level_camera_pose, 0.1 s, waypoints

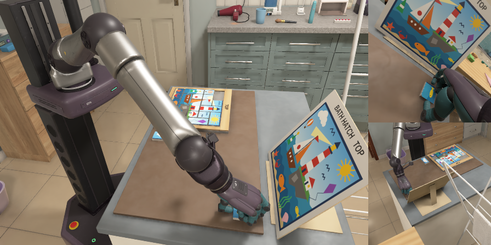R 114 571 389, 0 100 0, 98 0 -19, 29, tips 16 16 107, 16 76 108, 6 44 74, -10 40 66, -22 39 60. Camera 579, -3 58 81, 100 5 0
R529643347500600500598500481029t500500500i500500500m500500500r500500500l500500500

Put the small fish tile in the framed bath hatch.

R528643347500600500598500480020t501506499i501493500l500500499
